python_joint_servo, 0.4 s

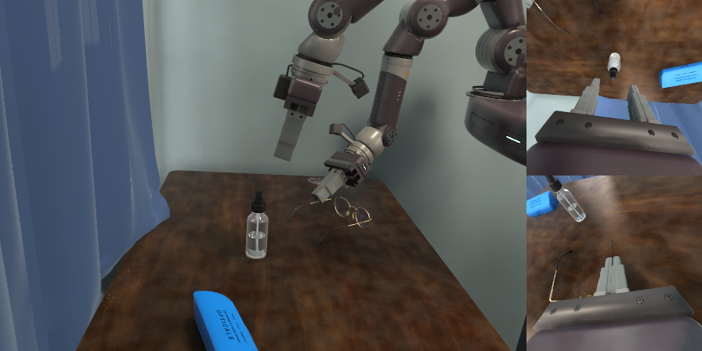R joints 3 23 88 65 140 51 15, 466 -95 45, 67 48 -57, 47 -86 -17, 1. L joints -8 33 20 78 0 35 1, 571 115 215, 24 -3 -97, 13 99 0, 50. Torso joints 698. Camera 636 869 432, -4 -94 -34, -100 2 5
right.servo_j([0.046, 0.395, 1.531, 1.130, 2.438, 0.899, 0.268])
right.gripper.move(0.001)
left.servo_j([-0.144, 0.573, 0.348, 1.359, 0.000, 0.619, 0.014])
left.gripper.move(0.050)
torso.move(0.698)

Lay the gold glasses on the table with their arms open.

right.servo_j([0.045, 0.398, 1.532, 1.128, 2.439, 0.899, 0.268])
right.gripper.move(0.020)
